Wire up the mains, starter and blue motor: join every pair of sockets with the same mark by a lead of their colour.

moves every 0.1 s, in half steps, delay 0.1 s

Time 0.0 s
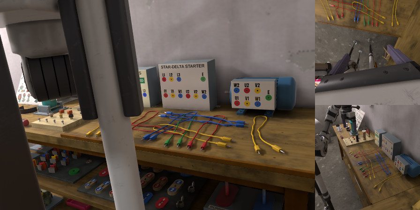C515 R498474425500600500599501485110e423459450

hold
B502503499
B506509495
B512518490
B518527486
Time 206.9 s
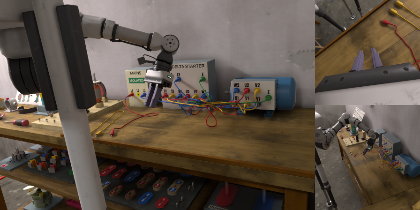C515 R482564475460586469437500578023e423484490

R397530513500430498500
R398530513500432500500
R404530511500436500500
R414532509500442500500
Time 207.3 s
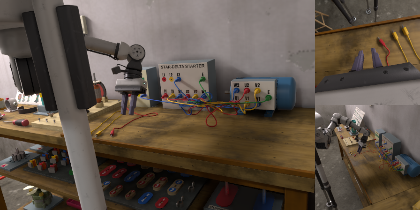C515 R461570477480586454408500539023e394487485

R432530506500452500500
R449524502500464500500
R472514502500482500500
hold
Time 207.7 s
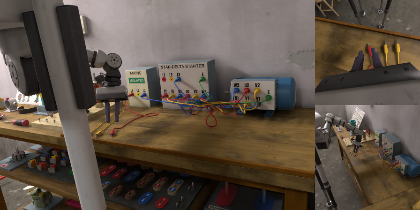C515 R448576478496586450400501508023e375488474

R500500500500500502500
hold
hold
R500514500508496498500
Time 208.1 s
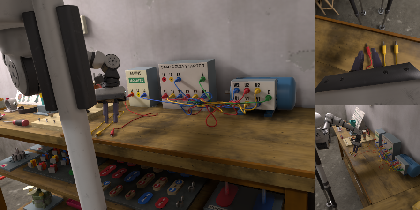C515 R448576478496586450400500508023e375488474

R500526500514492499500
R500534500512492500500
R500532502508496498500
R500530500504498499500
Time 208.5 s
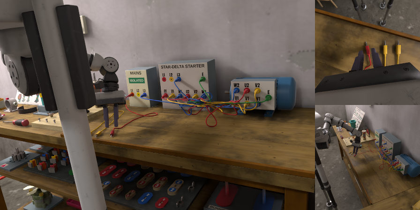C515 R448581478498590456400500503023e374488473

R498522500
R500516500
R500512500
hold
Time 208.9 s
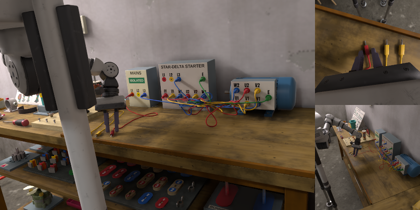C515 R448585478499590457400500503023e374490474

hold
R500500500500500500477
hold
hold
hold
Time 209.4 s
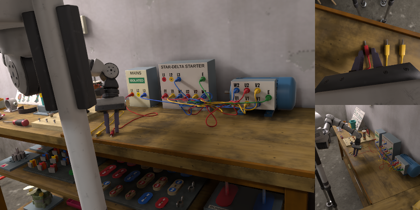C515 R448586478499590457400500503021e374490474

hold
hold
R500496500
R500484500500506500500
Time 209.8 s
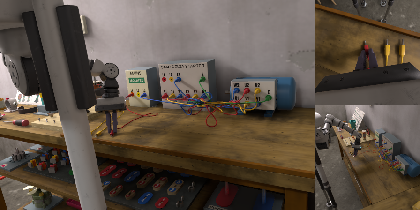C515 R448586478499590457400500503010e374490474

R500470500500512500500
R500462500500520500500
R500460500500526500500
R500462500498530500500e505502505
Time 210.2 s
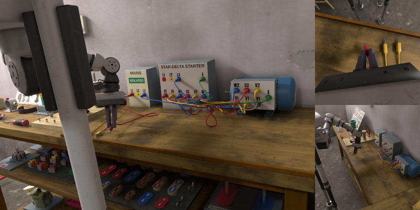C515 R448580478495590458401500513010e375488474

R500468500498528500500e497520507
R500482500500518500500e497520505
hold
hold
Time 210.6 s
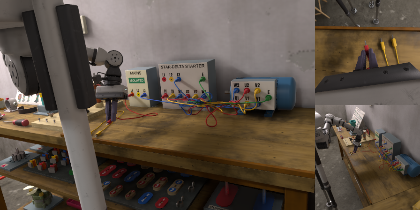C515 R448574478488590459404500529010e375489475

hold
R506480509498516500500
R514458518498534500500
R523444524498550500500
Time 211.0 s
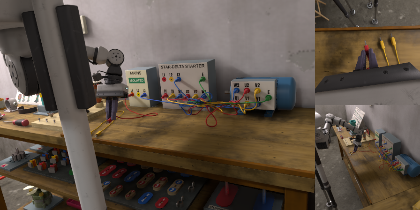C515 R449572480485590459407500536010e376489475

R526444529498558502500
R530446535498564502500
R530450537500566500500
R532456538500568500500
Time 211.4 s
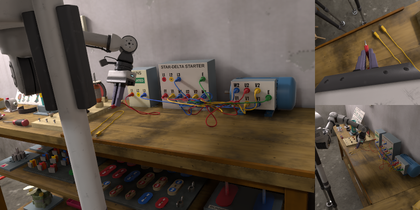C515 R455560487467590470433500575010e389484481

R533460540498568502500
R535466542498568502500
R535468542500568502500
R535472542500570502500
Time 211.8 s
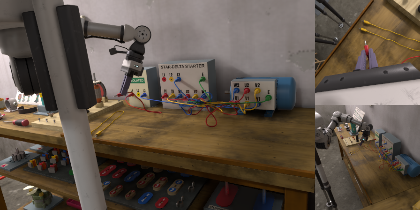C515 R462552495456589489476500597010e400482485

R535476542500570502500
R536478544500568502500
R536480544500568502500
R536482544500570502500
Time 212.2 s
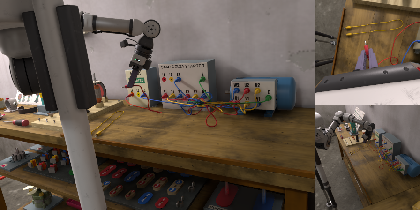C515 R468548503454589508518500598010e406481486

R536484546500570502500
R538486545502568502500
R537488543502568500500
R535490542502570500500
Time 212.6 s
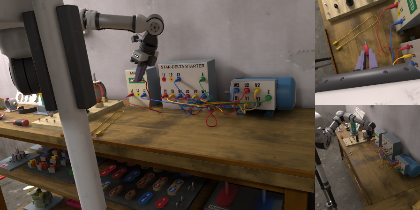C515 R476545512462588530562500578010e409480486

R533492542502570502500
R535496542502568502500
R535498542500568502500e471534506
R533502540500570500500e463554510
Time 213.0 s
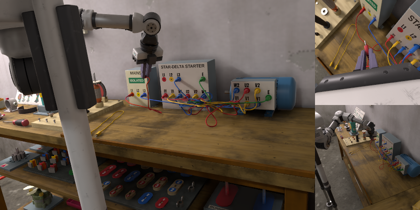C515 R484543522483587546594500534010e404482486

R530508539502570500500e460550506
R528512537502568500500
R528518535502568500500
R524526530502566500500
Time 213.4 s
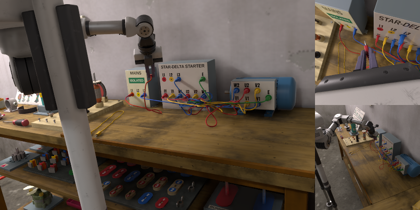C515 R490545528504587549600500492010e399489487

R519532525502560500500
R514536518502552500500
R509536513502540500500
R504524507502524500500
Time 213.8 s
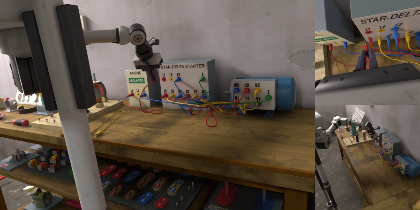C515 R494552533525586544587500451010e391498486

hold
hold
hold
R511498504
R522494510502500498500
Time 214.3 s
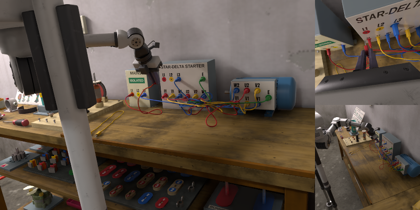C515 R494553534527586544585500447010e391499486

R523494512
R515496513
R510498510
R508500509
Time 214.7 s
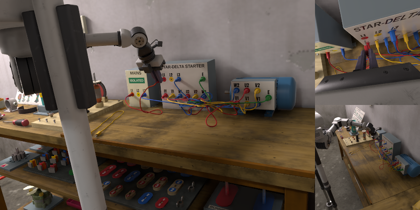C515 R497552536528585544585500447010e394499488

R506500511
R507500513
R507500513
R509500514502500500500
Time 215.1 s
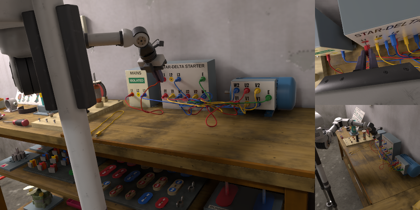C515 R499552538528585544585500447010e395499488

R512500520
R513502522504500497500
R515502525
R513504526
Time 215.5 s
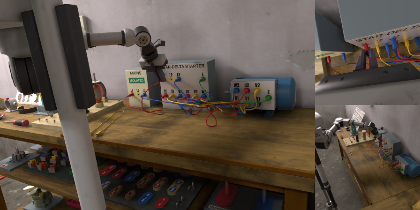C515 R500552540527586544585500447010e397500489

R515504525
R513504526
R510502518
R504502509505498497500
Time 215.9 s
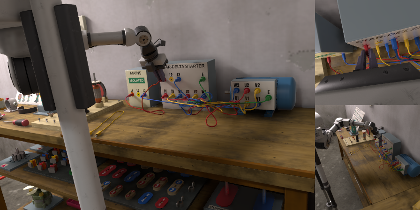C515 R500552540527586543585500447010e398500489

hold
R506502509
R506502509504500497500
hold
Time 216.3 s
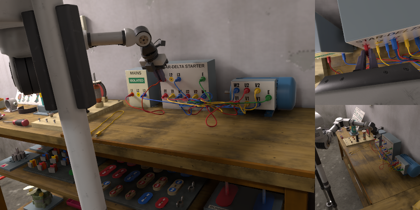C515 R500552540527586544585500447010e398499489

hold
R506502509504500497514
hold
hold
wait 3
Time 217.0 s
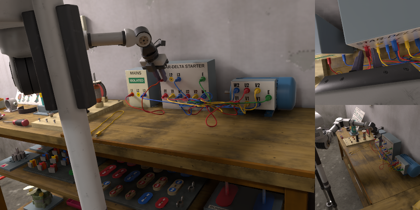C515 R501553541528585544585500447024e398500489

R497496496500496500500
R492486489500482500500e502494500
R486474480500466500500e508478498
R478468472500452500500e516468499
